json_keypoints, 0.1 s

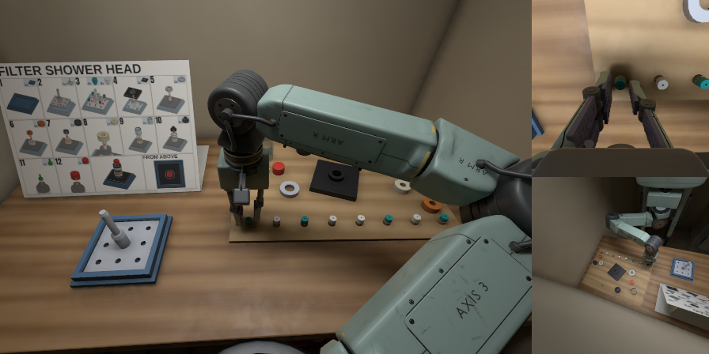R 570 16 50, 0 0 -100, -5 -100 0, 23. Base. Head -3 43. Camera 238 -4 464, 72 -4 -69, -5 -100 0
{"arm": {"points": [570.3, 16.0, 170.0, 571.6, 37.9, 50.0, 569.3, -5.5, 50.0]}, "base": [0.0, 0.0, 0.000], "head": [-0.050, 0.759]}

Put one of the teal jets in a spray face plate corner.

{"arm": {"points": [570.2, 16.0, 161.5, 571.6, 37.9, 41.6, 569.3, -5.5, 41.5]}}
